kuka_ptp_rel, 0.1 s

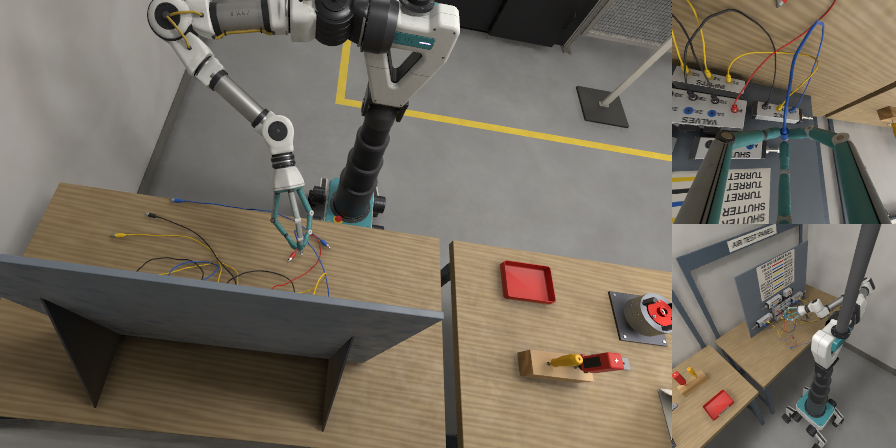R joints 73 82 -113 139 -6 -38 24, 521 -206 1052, 76 32 -57, -7 91 42, 13, tips 0 -11 200, 8 8 198, -13 8 199. Torso joints 465. Base. Camera 907 -191 1964, -45 7 -89, -10 99 13

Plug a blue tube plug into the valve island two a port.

PTP_REL {A1 -0.07, A2 0.17, A3 0.56, A4 -1.59, A5 1.66, A6 -0.31, A7 0.05}
GRIP(0.0)
